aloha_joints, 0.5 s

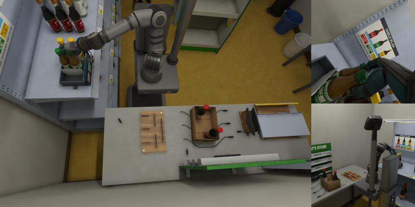R joints 17 -23 -54 117 -76 40 55, 58 -453 316, -26 -35 -90, 1 -93 36, 46, tips 13 10 105, 18 69 105, 3 69 105. Torso joints 536. Base. Camera 650 -109 1098, -34 11 -93, 7 99 9
[0.305, -0.394, -0.942, 2.038, -1.321, 0.697, 0.965, 0.57, 0.013, 0.010, 0.105, 0.018, 0.069, 0.105, 0.003, 0.069, 0.105, 0.536, 0.000, 0.000, 0.000]

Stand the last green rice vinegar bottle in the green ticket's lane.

[0.276, -0.388, -0.966, 2.013, -1.262, 0.695, 0.942, 0.57, 0.013, 0.010, 0.105, 0.018, 0.069, 0.105, 0.003, 0.069, 0.106, 0.536, 0.000, 0.000, 0.000]
